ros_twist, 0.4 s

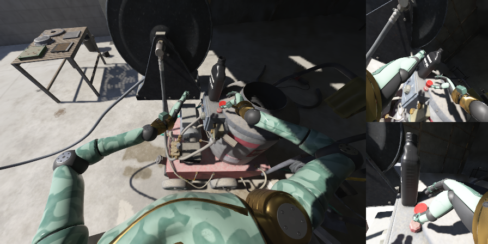R 498 -335 904, 61 29 -73, 65 -71 26, 58, tips 13 4 104, 17 74 105, 4 75 105. L 424 -150 987, -13 -99 -6, -99 13 8, 25, tips 47 -87 62, 22 -121 81, 3 -129 86. Head -14 54. Camera 126 -21 1341, 56 -14 -82, -25 -97 0

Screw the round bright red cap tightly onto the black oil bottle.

right_twist: {linear: {x: 0.023, y: -0.003, z: -0.063}, angular: {x: 0.01, y: -0.05, z: 0.02}}
right_gripper: {position: 0.053}
right_thumb: {thumb_x: 0.000, thumb_y: 0.003, thumb_z: 0.001}
right_index: {index_x: 0.000, index_y: 0.001, index_z: 0.001}
right_middle: {middle_x: 0.000, middle_y: -0.006, middle_z: -0.001}
left_twist: {linear: {x: 0.000, y: 0.000, z: 0.000}, angular: {x: 0.00, y: 0.00, z: 0.00}}
left_gripper: {position: 0.025}
left_thumb: {thumb_x: 0.000, thumb_y: 0.000, thumb_z: 0.000}
left_index: {index_x: 0.000, index_y: 0.000, index_z: 0.000}
left_middle: {middle_x: 0.000, middle_y: 0.000, middle_z: 0.000}
head: {pan: 0.00, tilt: 0.00}
